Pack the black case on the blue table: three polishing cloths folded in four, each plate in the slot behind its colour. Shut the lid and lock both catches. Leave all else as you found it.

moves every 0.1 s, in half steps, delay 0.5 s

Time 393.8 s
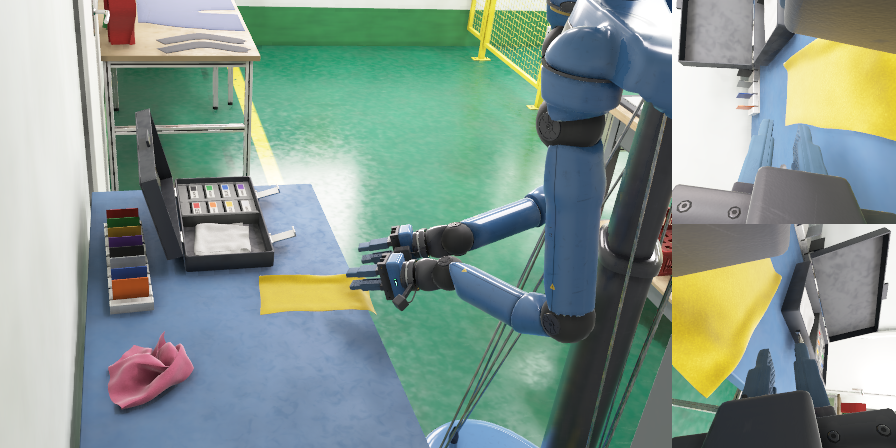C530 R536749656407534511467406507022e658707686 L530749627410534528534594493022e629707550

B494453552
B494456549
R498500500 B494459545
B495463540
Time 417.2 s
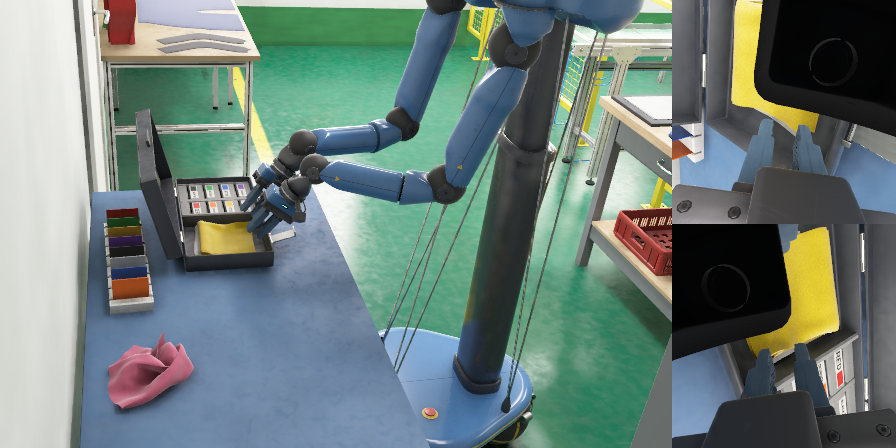C530 R464754708443579478422439483022e565707763 L469754683439579495577561518022e584707673

R518466504 L518466504501500496500
R518468504500500498500 L518466504
R518468504500500498500 L518466504498500498500
R518466504501500496500 L518468504498500498500
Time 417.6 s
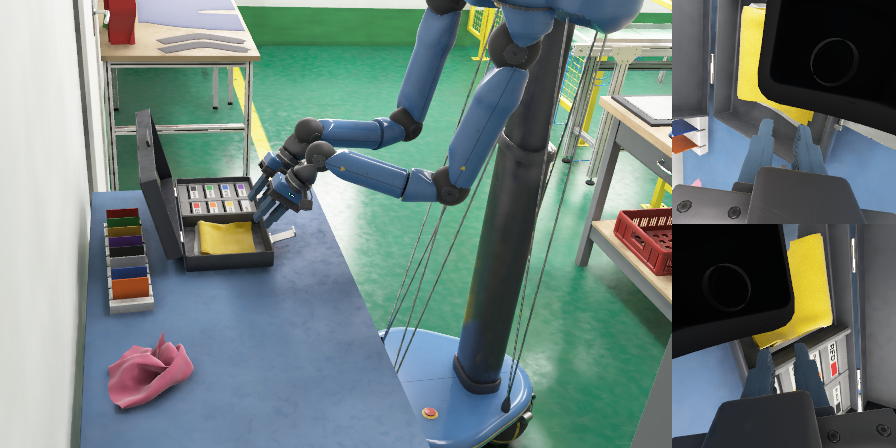C530 R468747709445580479421441483022e567708764 L473747684441580496579559518022e587708673

R514472503 L516472504500500498500
R510480500 L512480503
R506490499 L506490501500500498500
hold
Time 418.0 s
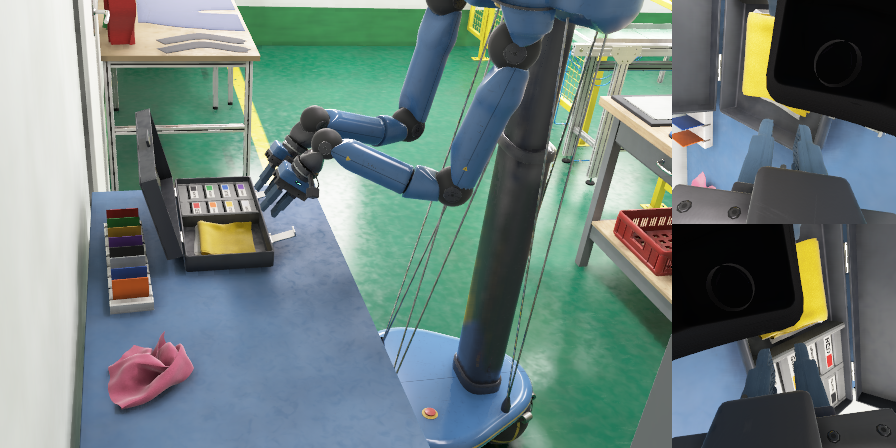C530 R472739710446582479420443482022e569708765 L478739684442582496580557518022e588708673

hold
hold
hold
R501494506497506497512 L498494502504492501508
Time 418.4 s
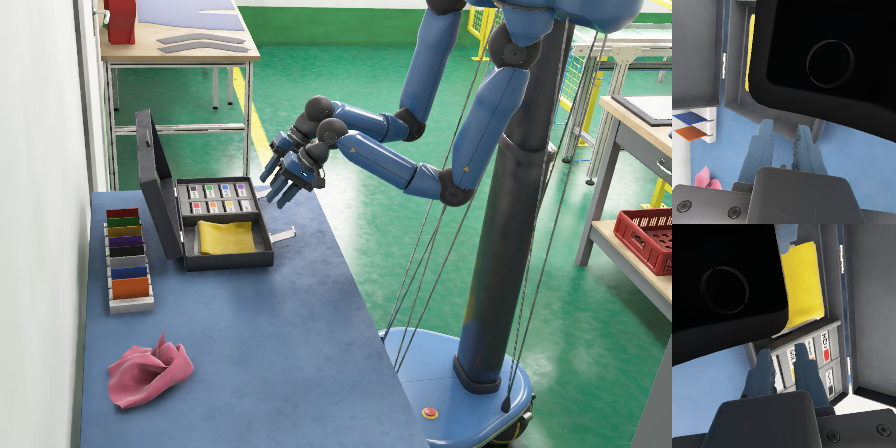C530 R475734710447582479419444482022e569709765 L481734685443582496581556518022e589708673

R499488512493512496500 L493490503510484502500
R496482516489518495500 L491486504513478505500
R496480520485522495500 L491484504517470506500
R495478521483524494500 L491482502517468506500
R498478520485524495500 L491482502517468506500
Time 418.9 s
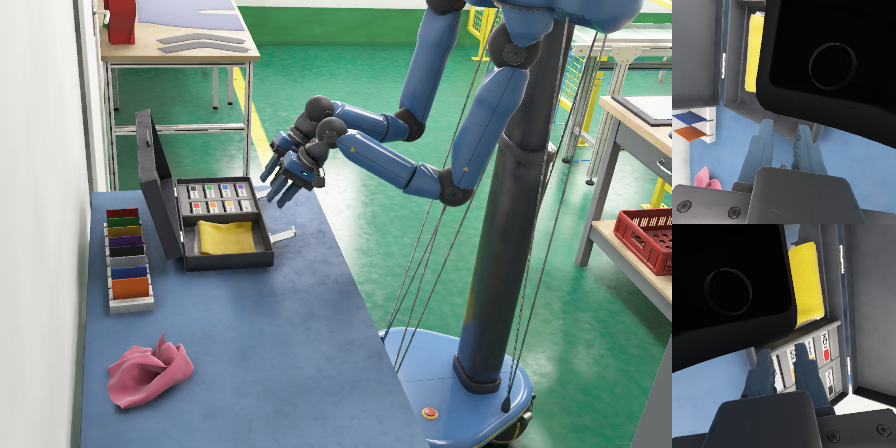C530 R475734710447582479419444482022e569709765 L480734685444583496581556518022e589708673

R498478520485526495500 L491482504519468506500
R496478520483526492500 L489482504519468506500
R496476520483524492500 L489480504517468506500
R495476521485524495500 L491482504517470506500
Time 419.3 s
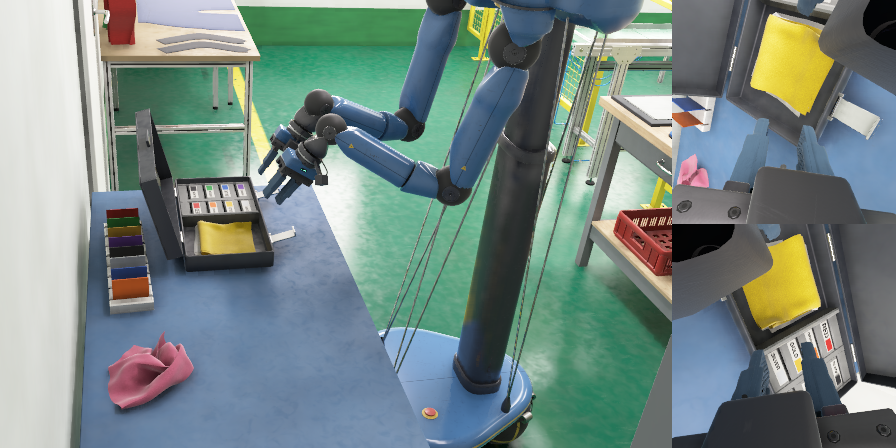C530 R474730713448583479416446498034e569709766 L479731686442581495574556537030e587708674

R495478521485524495500 L491482502517470506500
R498478520485524495500 L491482502518468504500
R496478520485526495500 L491482504518468504500
R496476520483524492500 L491482504517468506500
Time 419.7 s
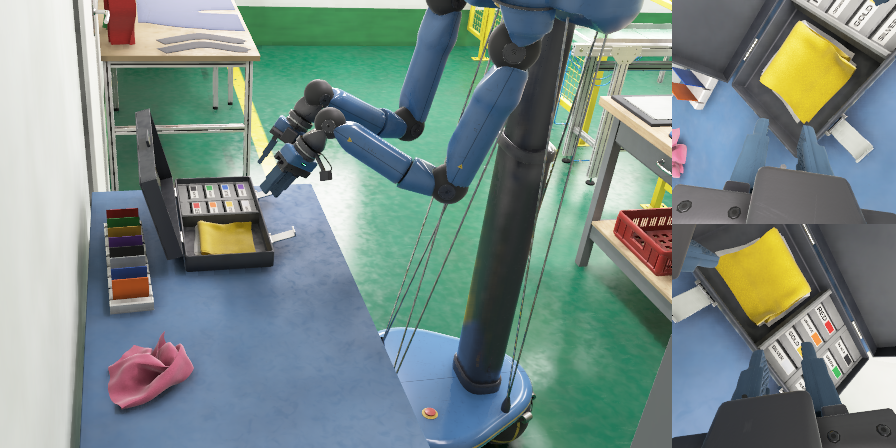C530 R474726718448583479415452521034e568709766 L476727686440579491559552562030e585707675

R495476521483524492500 L491482502519468506500
R497478522485524495500 L491482504519468506500
R498478520485526495500 L491482504517468506500
R498478520483526492500 L491482504517470506500
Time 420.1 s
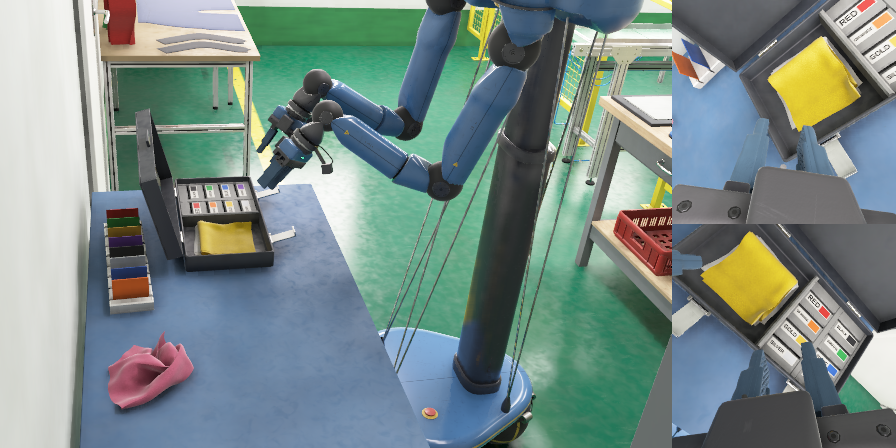C530 R473721722447582479419459542034e567708767 L474723687439578487539544581030e582706676

R496478520483524494500 L491482502517470506500
R496478520485524495500 L491482502517468506500
R496478520485524493500 L491482504517468506500
R495478521485524493500 L491482504517468506500
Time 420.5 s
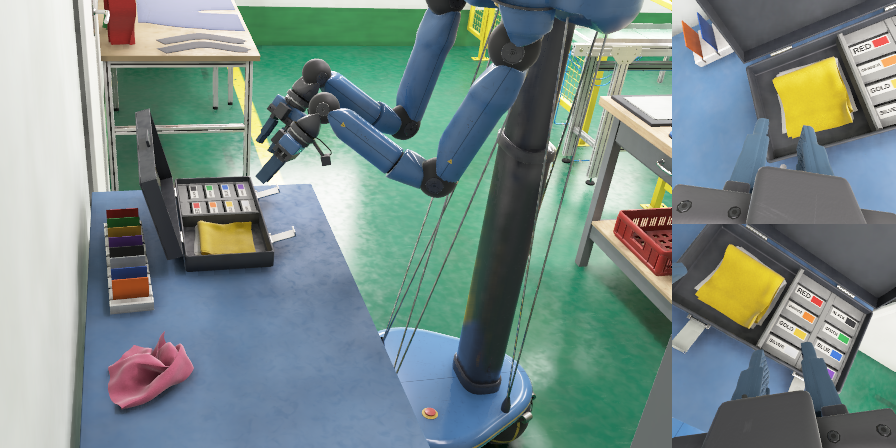C530 R472715727447582478427470562034e566708767 L472719688440578483516532593030e578705678

R496478520485524495500 L491482502519468506500
R498478520485524495500 L493484503518470504500
R498480518487520495500 L495486503514476503500
R497486512491514496500 L495488503511482505500
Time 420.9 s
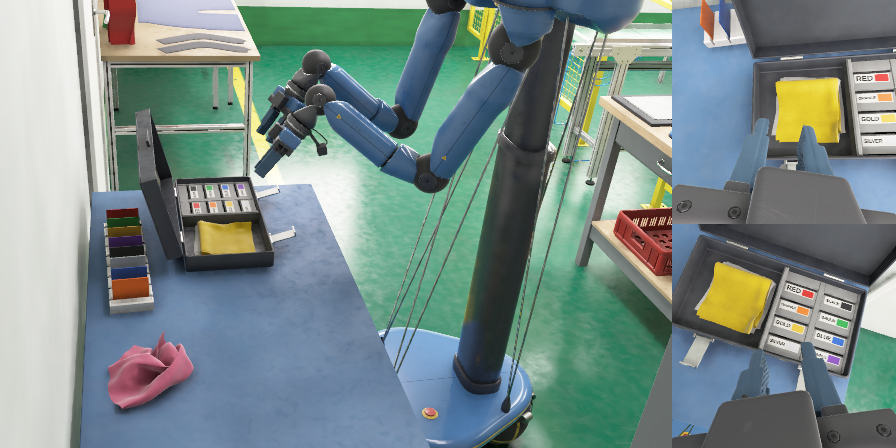C530 R471711732447582478440482578034e564708767 L470715689441578479491520598030e574704680

R499494506494508499500 L498494502505490503500
hold
L500500500500500500500
hold
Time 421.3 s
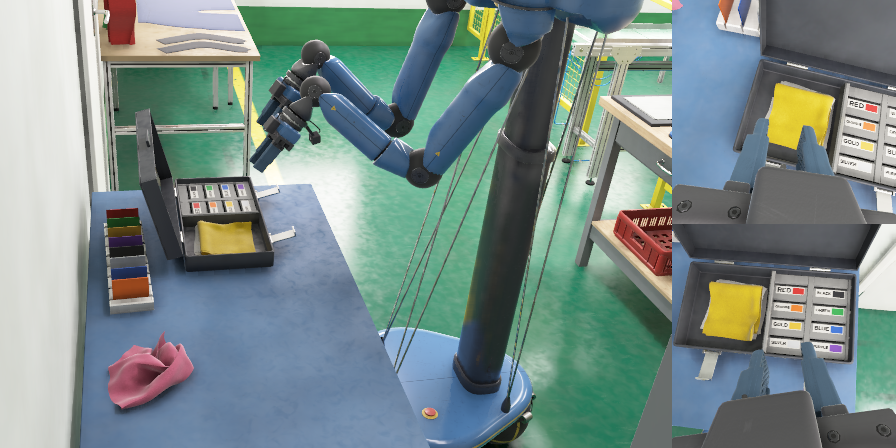C530 R470706736447582478455495589034e561707768 L468712689443579475467505594030e570701682

R500498500
B502504500
B505512500
B508522500
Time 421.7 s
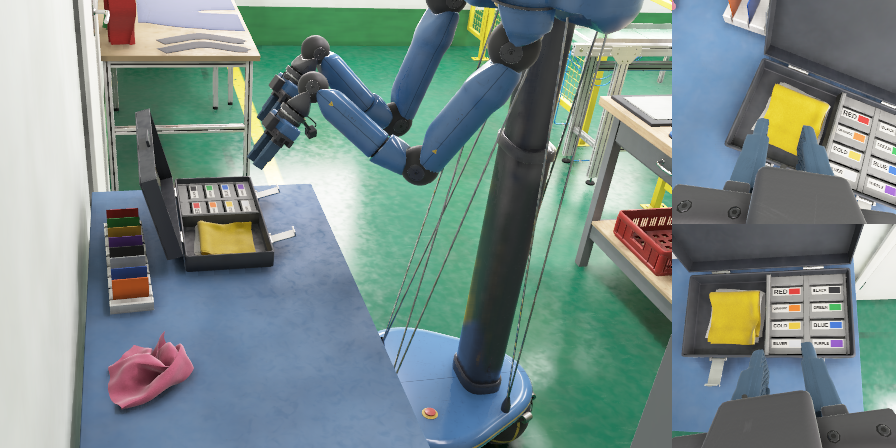C530 R470704738447582478462500592034e560707768 L468710690444579474458500591030e568701683

B511530500
B515538500
B518545500
B519550500
B521554501
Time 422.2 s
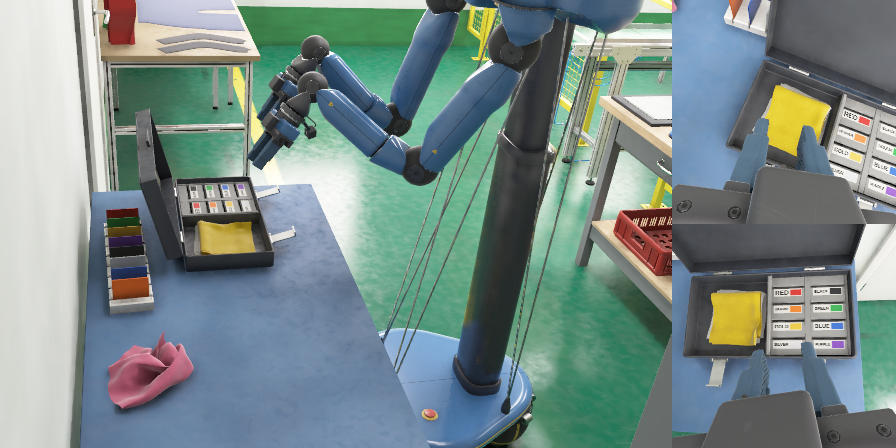C530 R469704737447582477461501592034e559707766 L467710688444578474458500591030e568700680

B523558501
B524561500
B524563500
B524563500
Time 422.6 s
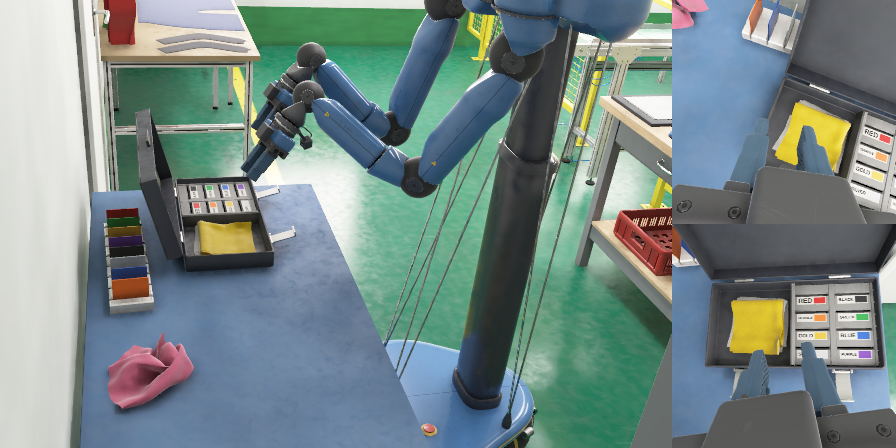C530 R467704718447582478461500592034e557707748 L465710670444578474458500591030e565700663

B523561500
B522558501
B521555501
B520550500
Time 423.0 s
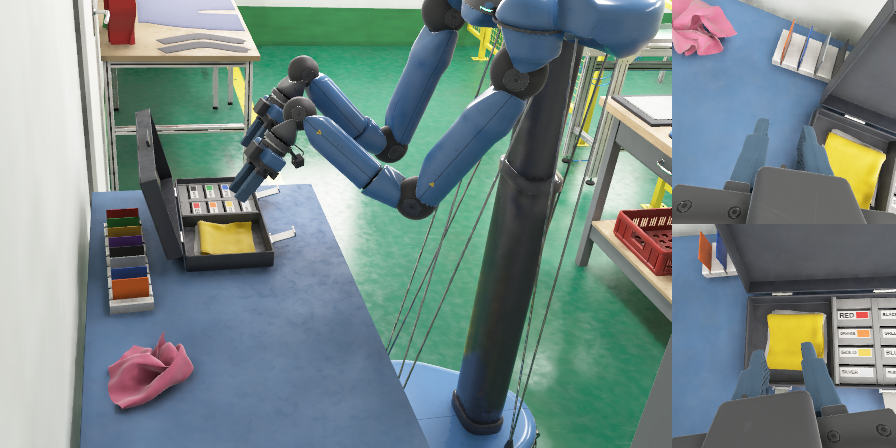C530 R462704691447582478461500592034e553707721 L460710643444579474458500591030e561700636

B517544500
B514537500
B511529500
R503498505500500500500 B508521500
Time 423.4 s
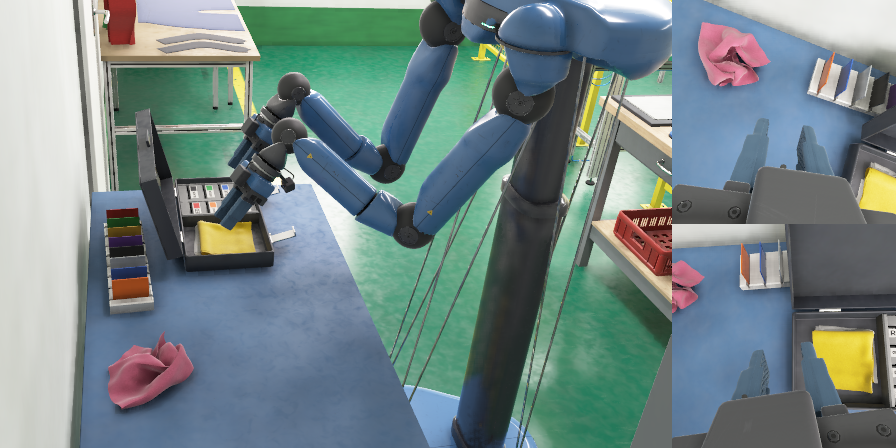C530 R458704661447582478461500592034e548707692 L456710613444579474458500591030e557700606

B505512500
hold
hold
R501500506
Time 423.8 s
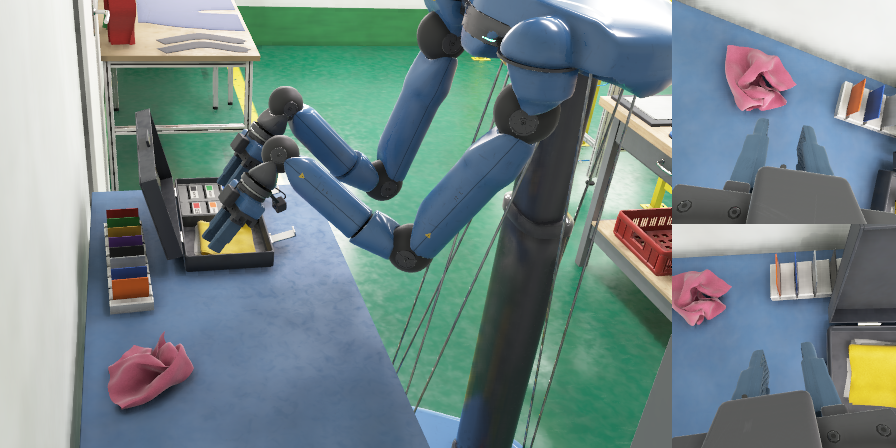C530 R455704639447582478461500592034e545707670 L453711591444579474458500591030e554700585

hold
hold
hold
hold
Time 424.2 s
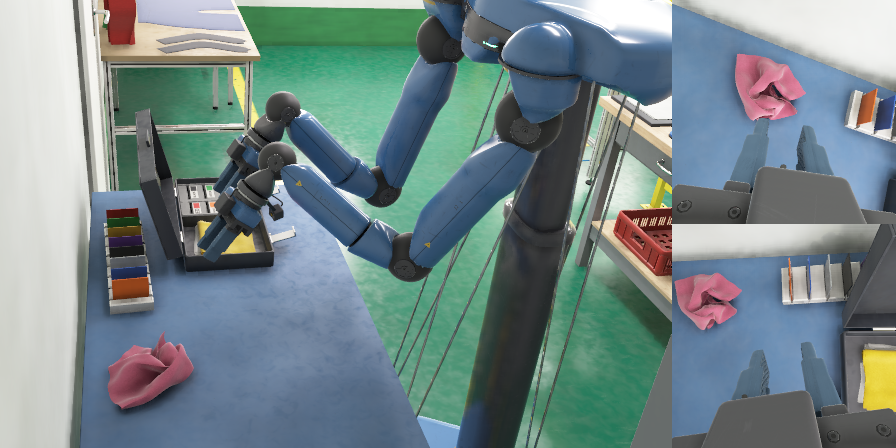C530 R454704633447582478461499592034e544707664 L452710585444579474458500591030e553700579

hold
hold
hold
hold
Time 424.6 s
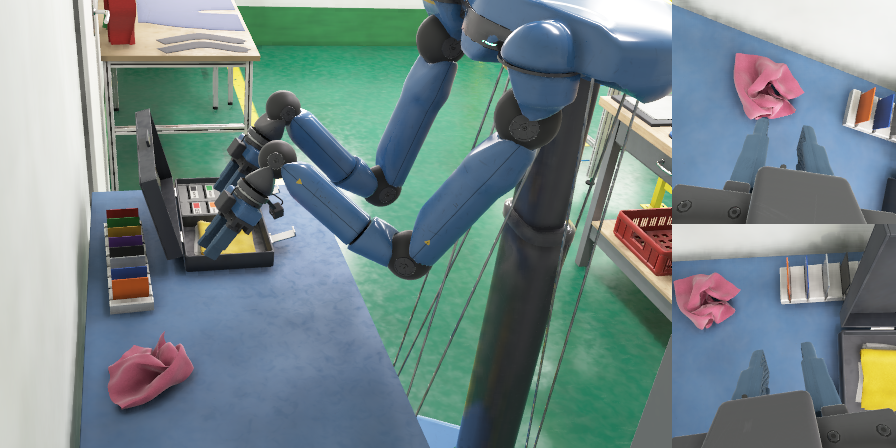C530 R454704634447582478461500592034e544707664 L452710586444579474458500591030e553700579

hold
hold
hold
hold
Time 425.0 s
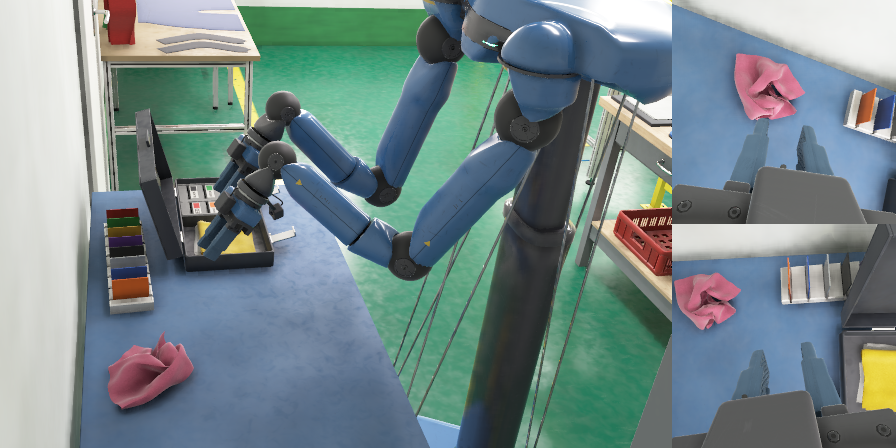C530 R454704634447582478461500592034e544707664 L452710585444579474458500591030e553700579

R500508500e500508500 L500508500e500508500
R500520500e500520500 L500520500e500520500
R500532500e500534500 L500532500e500534500
R500542500e502540500 L500542500e500540500
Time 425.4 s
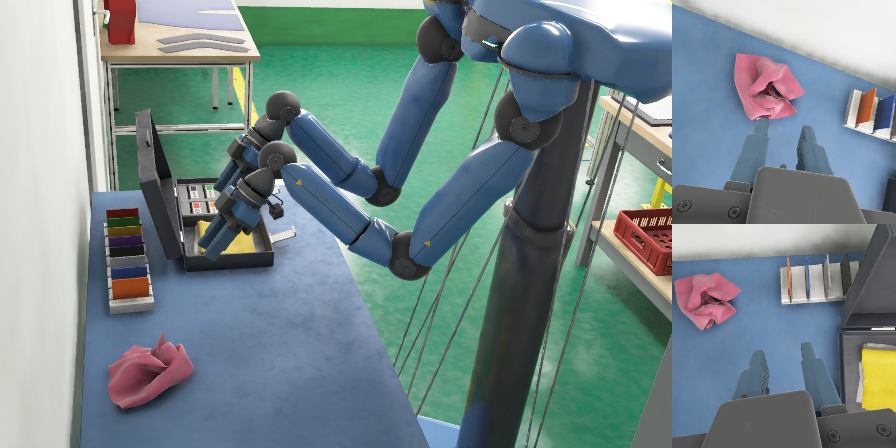C530 R454704633447582478461500592034e544707664 L452710585444579474458500591030e553700579

R500550500e506542501 L500550500e504544499
R500548500e506542501 L500548500e504542499
R502542500e502540500 L502542500e502540500
R502538500e500540500 L502538500e500540500
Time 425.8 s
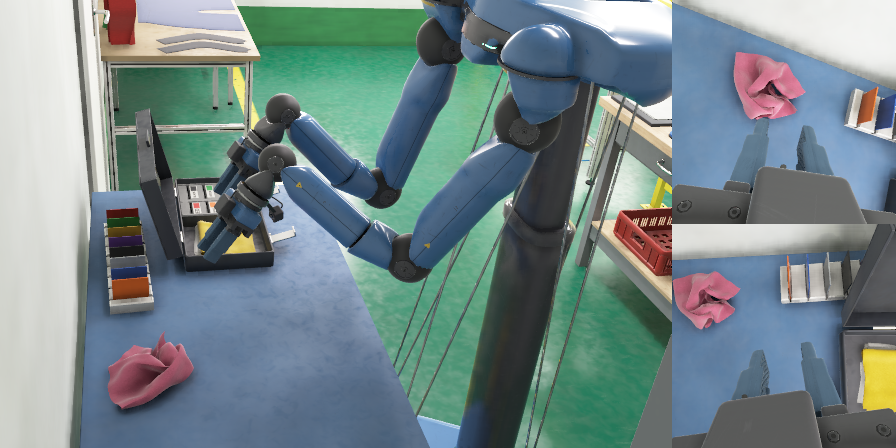C530 R454706634447582478461500592034e544709664 L452713585444579474458500591030e553703579

R500538500e500540500 L500538500e500540500
R500536500e498538500 L500536500e498538500
R500536500e498538500 L500536500e498538500
R500540500e500540500 L500538500e500540500
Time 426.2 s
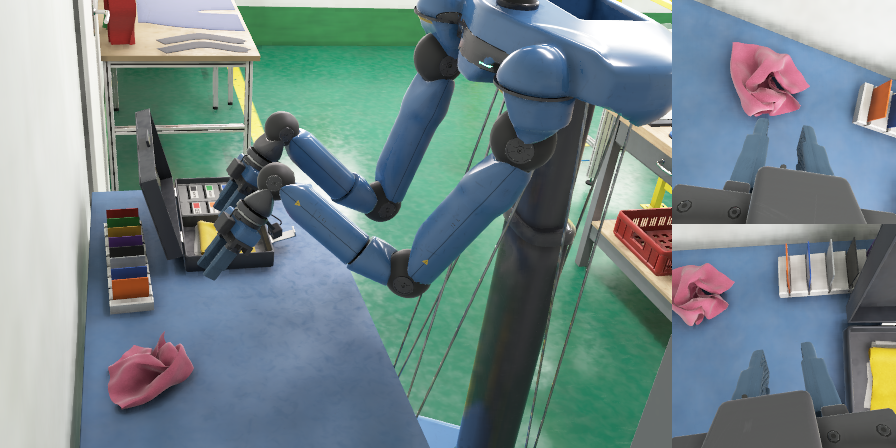C530 R454717634447582478461500592034e545718664 L452723585444579474458500591030e554712579

R500538500e498540500 L500538500e500540500
R500538500e500540500 L500540500e500540500
R500538500e500540500 L500538500e500540500
R502538500e500540500 L500536500e500540500
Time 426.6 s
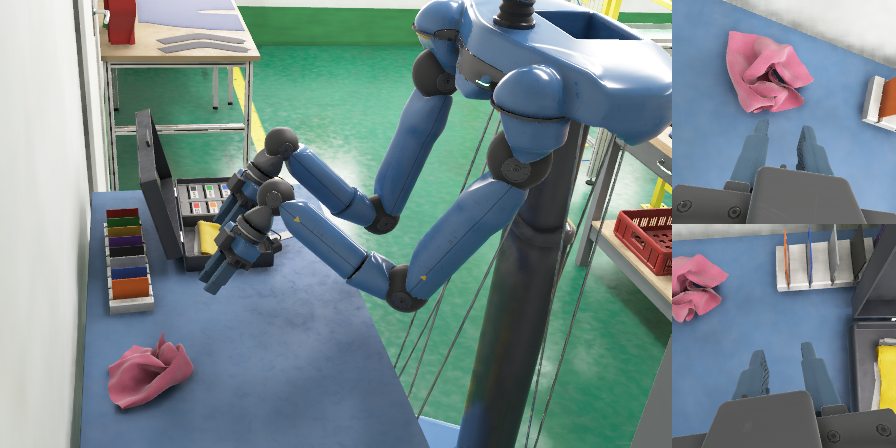C530 R454726634447582478461500592034e545729664 L452733585444579474458500591030e554723579

R502530500e494538499 L500530500e498538501
R500520500e492530498 L502520500e496530501
hold
L500500500
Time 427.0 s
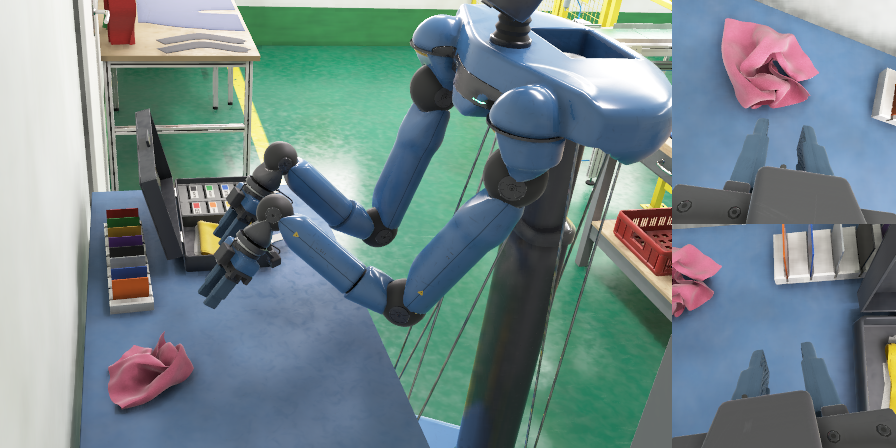C530 R454734634447582478461500592034e545736664 L452741585444579474458500591030e554730579

hold
hold
hold
hold
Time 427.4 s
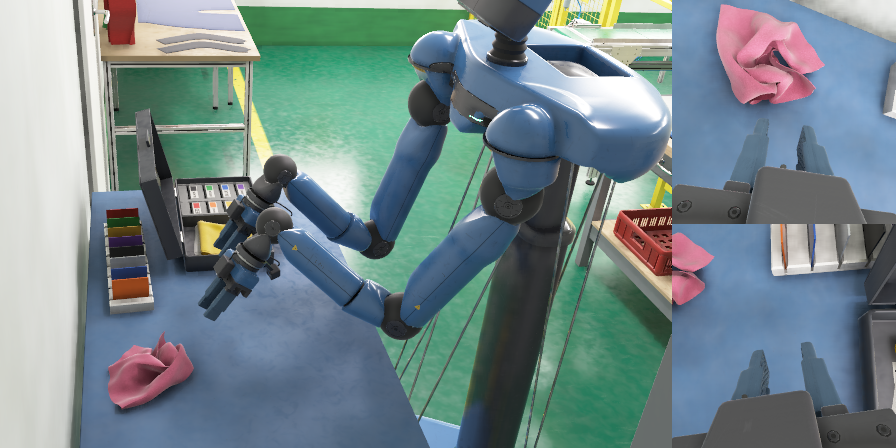C530 R454741634447582478461500592034e544744664 L452748585444579474458500591030e553738579

hold
hold
hold
hold
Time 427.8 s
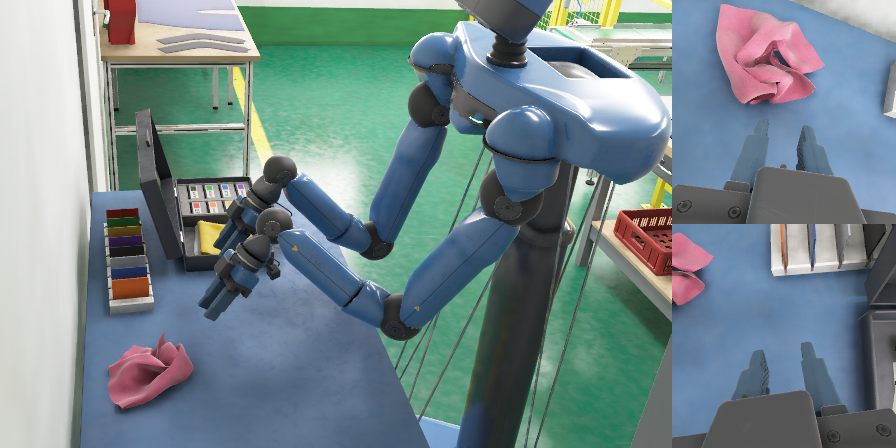C530 R454741634447582478461500592034e544744664 L452748585444579474458500591030e553738579

L496502499504494499504
L492506498511486498500
L486508497516480500500
L482508498521476499500
L482508498523476499500
L484510496523474499500
L484510498523474499500
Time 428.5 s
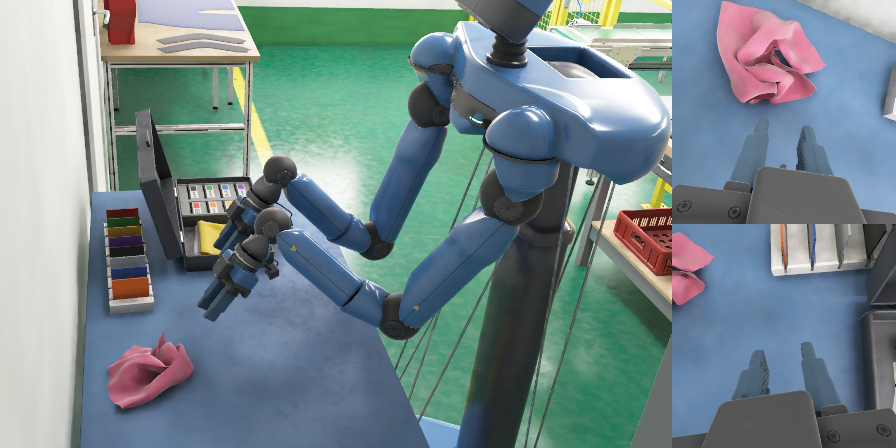C530 R454741634447582478461500592034e544744664 L451748585445580474455498589030e552738579

L482508498521474499500
L482508498521474499500
L482510500523476497500
L482508498523476499500
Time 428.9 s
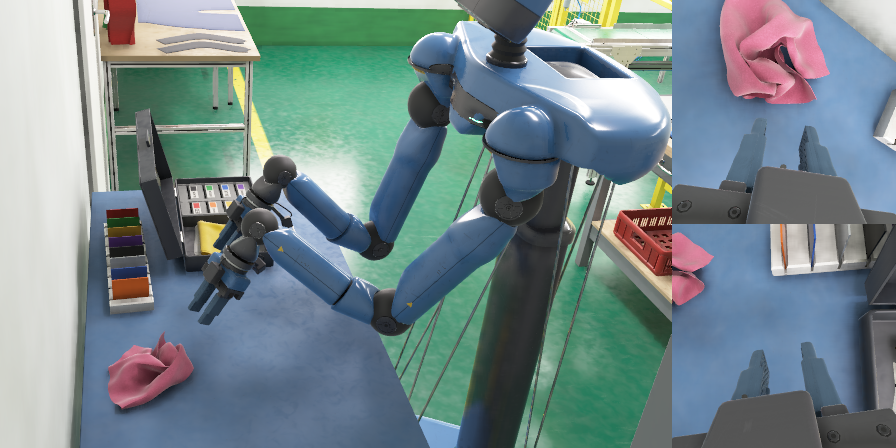C530 R454741634447582478461500592034e544744664 L448750585450584478440485578034e548735579

L482508498521474499500
L482508500521474499500
L482508498523476499500
L482508498523476499500
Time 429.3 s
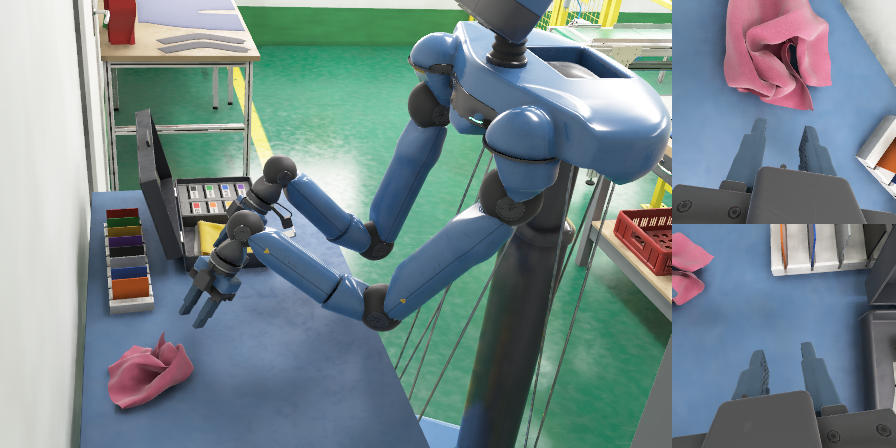C530 R454741634447582478461500592034e544744664 L444753584455588483425474561034e542732578

L482508500523474499500
L482508500523474499500
L482506498521476499500
L486506499517480498500
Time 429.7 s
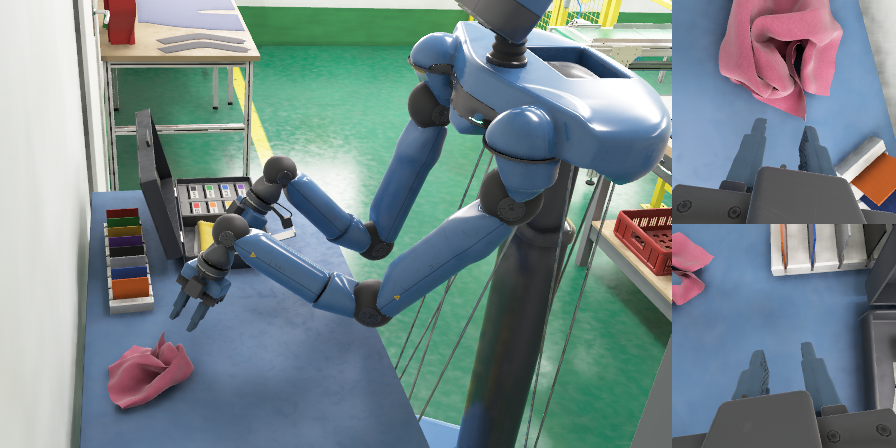C530 R454741634447582478461500592034e544744664 L439755584459591489415466540034e538729577

L490504500513484499500
L494502499
L498500500502498500500
hold
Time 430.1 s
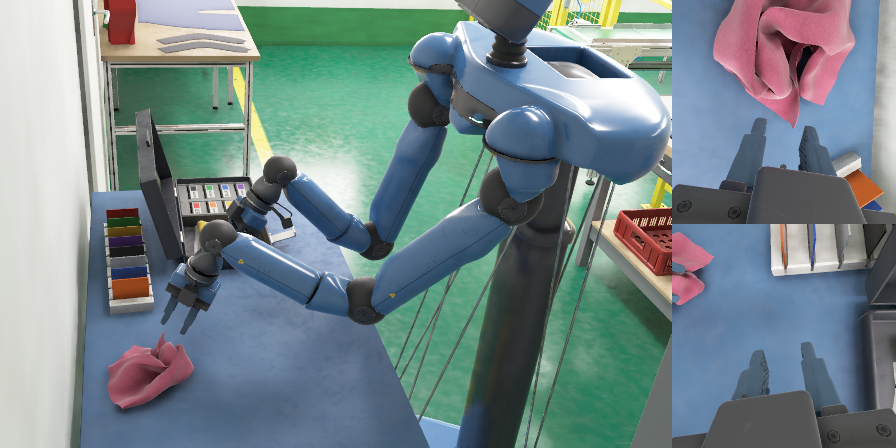C530 R454741634447582478461500592034e544744664 L435757584462592498409463516034e534726575

hold
L496514501
L489528502
L485534501
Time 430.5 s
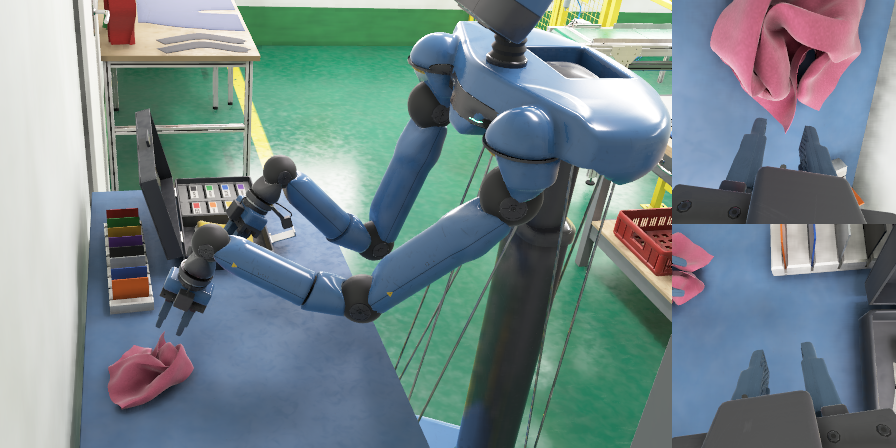C530 R454741634447582478461500592034e544744664 L433757584463593501407463504034e531724574

L485534501
L488528499
L492522500
L496512501
L500504500
